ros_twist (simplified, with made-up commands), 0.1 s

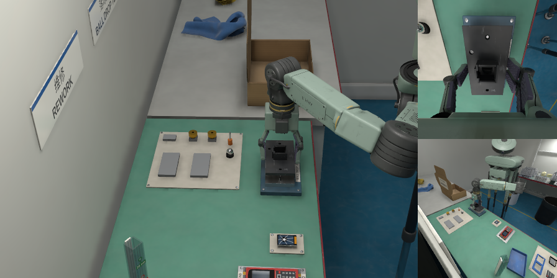R 580 -29 68, 0 0 -100, -98 21 0, 76. Base. Camera 892 1244 1059, -8 -81 -58, -99 13 -4

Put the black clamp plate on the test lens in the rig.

twist: {linear: {x: 0.000, y: 0.002, z: -0.025}, angular: {x: 0.00, y: 0.00, z: 0.00}}
gripper: {position: 0.063}
cmd_vel: {linear: {x: 0.000, y: 0.000}, angular: {z: 0.00}}
